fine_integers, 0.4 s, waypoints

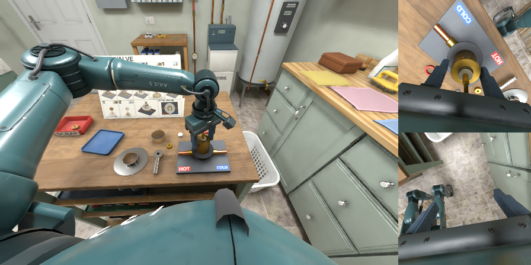R 311 -439 256, 0 0 -100, 0 -100 0, 110. L 422 53 101, -1 1 -100, -73 68 1, 62. Base. Head 10 46. Camera 109 14 467, 69 12 -72, 17 -99 0
31102,-43857,25555,-31415,3,-4,11000,42158,5273,10053,12490,-28718,-158,6178,0,0,0,1691,7981

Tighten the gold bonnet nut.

31102,-43827,25571,-31415,1,-6,11000,42146,5309,10084,23537,-20691,-89,6178,14,-9,-2,1687,7981
